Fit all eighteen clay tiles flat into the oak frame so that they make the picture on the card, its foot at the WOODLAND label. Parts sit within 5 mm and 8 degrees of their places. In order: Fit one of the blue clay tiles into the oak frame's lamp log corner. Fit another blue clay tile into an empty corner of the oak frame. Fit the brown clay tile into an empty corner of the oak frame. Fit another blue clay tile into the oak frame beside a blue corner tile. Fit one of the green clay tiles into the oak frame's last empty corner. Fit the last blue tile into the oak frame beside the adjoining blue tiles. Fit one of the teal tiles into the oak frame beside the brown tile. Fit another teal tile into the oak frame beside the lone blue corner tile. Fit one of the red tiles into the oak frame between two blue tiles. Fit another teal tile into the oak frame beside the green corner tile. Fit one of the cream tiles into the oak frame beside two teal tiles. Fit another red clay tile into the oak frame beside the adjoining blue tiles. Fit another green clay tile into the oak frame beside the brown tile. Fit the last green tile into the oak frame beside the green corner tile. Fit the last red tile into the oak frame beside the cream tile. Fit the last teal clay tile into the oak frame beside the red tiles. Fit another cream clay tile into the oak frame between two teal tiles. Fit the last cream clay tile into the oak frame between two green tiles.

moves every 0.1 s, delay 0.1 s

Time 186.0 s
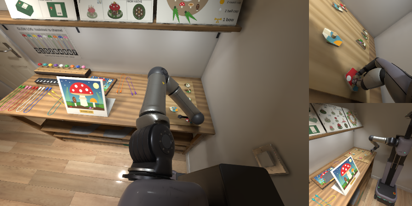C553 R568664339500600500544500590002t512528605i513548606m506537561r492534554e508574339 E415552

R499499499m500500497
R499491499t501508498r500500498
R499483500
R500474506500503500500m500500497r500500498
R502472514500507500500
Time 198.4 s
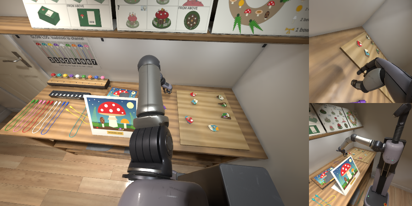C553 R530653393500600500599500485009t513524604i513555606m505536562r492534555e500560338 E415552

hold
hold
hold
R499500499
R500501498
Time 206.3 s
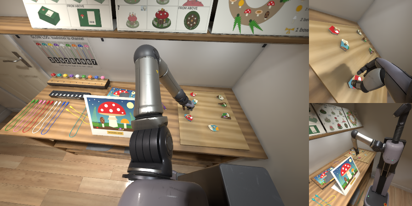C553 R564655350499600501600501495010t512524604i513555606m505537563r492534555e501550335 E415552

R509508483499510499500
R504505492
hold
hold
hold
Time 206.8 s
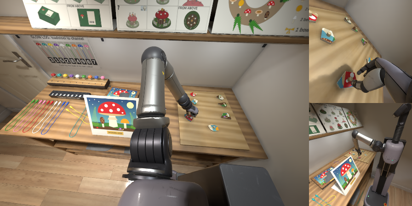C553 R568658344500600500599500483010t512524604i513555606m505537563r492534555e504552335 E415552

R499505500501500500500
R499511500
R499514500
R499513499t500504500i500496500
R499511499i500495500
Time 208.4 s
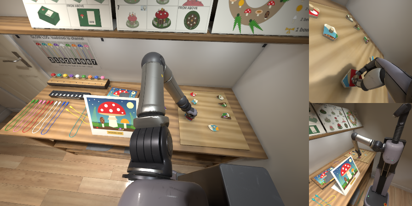C553 R568661344500600500599500483002t513529604i513549605m505537558r492534552e503555336 E415552

R487476528500486500500m500500497r500500498
R481482542500478500500
R473490556500471500500
R467495565500466500500m500500499r499501499
R461498568500463500500
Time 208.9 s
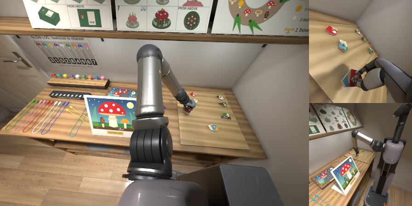C553 R561654359500600500600500510002t513529604i513549605m506537555r492534549e498550335 E415552

R457498568500462500500
R452498565500462500500
R448498562501462500500
R443499558501462500500
R438499553501461500500
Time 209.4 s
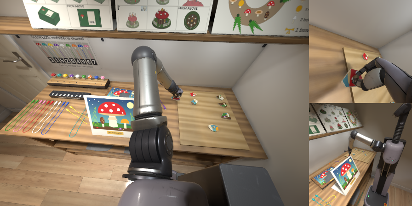C553 R542653387500600500580500560002t513529604i513549605m506537555r491535549e493552335 E415552

R433499546501461500500e487509501
R430499540501462500500e488508500
R426498532501462500500e487506499
R424498525500462500500e487506499
R421498517500462501500e483505497
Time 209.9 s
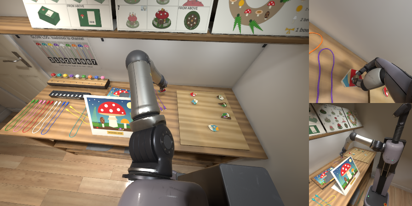C553 R514653405501600500536500593002t513529604i513549605m506537555r491535549e488555335 E415552

R420499509500462501500e485504497
R419499502500462501500
R418499496500462500500
R419500490500462500500
R420501485500462500500
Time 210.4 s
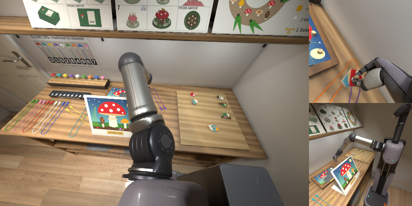C553 R481653408501600500482500598002t513529604i513549605m506537555r491535549e481556333 E415552

R423503480500462501500
R427506478500464501500
R438510479500469501500
R451514481500476501500
R469515487500484501500
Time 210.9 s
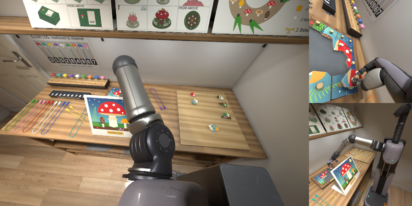C553 R450656400500600500437500577002t513529604i513549605m506537555r491535549e477560332 E415552

R483514492
R494509496
R499504498500499500500
hold
R500499499
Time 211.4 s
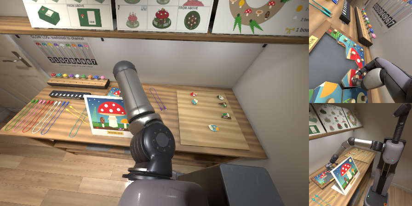C553 R444661398500600500429500570002t513529604i513549605m506537555r491535549e476564333 E415552

hold
hold
R500500498501498501500
R501501498501496501500
R501503498e501506502
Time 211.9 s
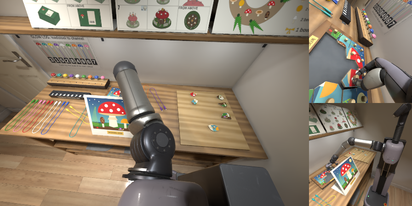C553 R444661398499600501427499569002t513529604i513549605m506537555r491535549e477564333 E415552

R501505499500498501500
R502506499
R503505501
R503503501
R502502501t500505498i501495498
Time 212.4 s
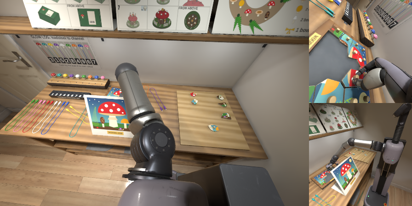C553 R445663398499600500426499567002t513529604i513549605m506537555r491535549e477566334 E415552

R501502500t500502500i500498500
Rt500499500i500501500
R501501499t500498500i500503500
Rt500498500i500504500
Rt500498500i499504500
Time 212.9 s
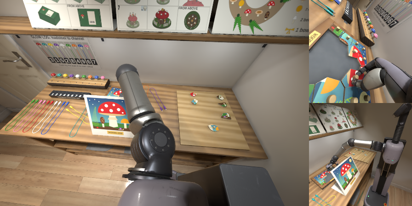C553 R445664398498600500426499567005t513526604i513551605m506537555r491535549e478567334 E415552

Rt499497500
Rt500497500
hold
Rt500498500
Ri500501500
R501500499
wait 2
R501491498
R502483499
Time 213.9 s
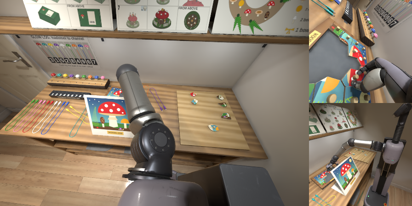C553 R445664398498600500426499567009t513524604i513554605m506537555r491535549e478567334 E415552

R506474501500503500500t500501500i500501500m500500502r500500501
R514472503500507500500m500498503r500499504
R530476508500515500500m500498504r500499504
R546482513500524500500m500499503r500499504e509482499
R563490516500532500500r500500503e514486501
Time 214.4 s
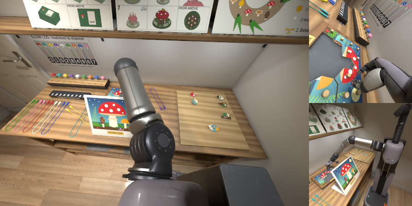C553 R451655400498600500433499575008t513524604i513555605m506535558r491534552e480558333 E415552

R573495516500537499500m500500502e513491502
R580498513500540499500
R582499509500540499500m500500502
R583499503500541500500
R583499498500541499500m500501501
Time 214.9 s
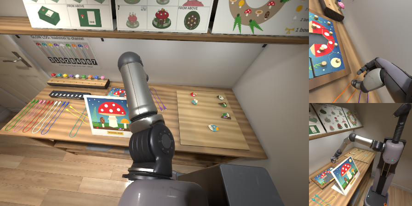C553 R482653406499600501481499598008t513524604i513555605m506535561r491534555e483555333 E415552

R583499492500541499500
R582499487500541499500m500501501
R580499480500541500500
R578499474500541500500r500499501
R576500467500541499500
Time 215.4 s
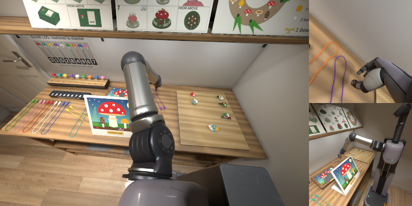C553 R516653403499600501539500592009t513524604i513555605m506536562r491534555e487555334 E415552

R573499461500541499500
R570500455500541499500
R567499451500541500500e524495502
R563500446499541500500
R560501442499541500500
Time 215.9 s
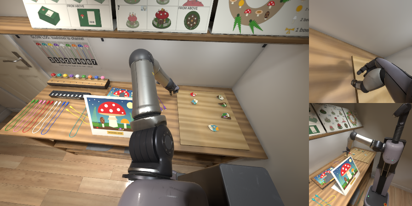C553 R546653386500600501584499555009t513524604i513555605m506536562r491533556e496553335 E415552

R555503439499540500500
R550504440500538500500
R540506447500533500500
R530507457499526500500
R519508472499517499500
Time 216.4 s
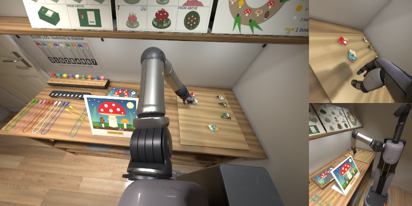C553 R568655363499600501600501503009t513524604i513555605m506536562r491533556e506553336 E415552

R510508483499509499500
hold
hold
hold
hold
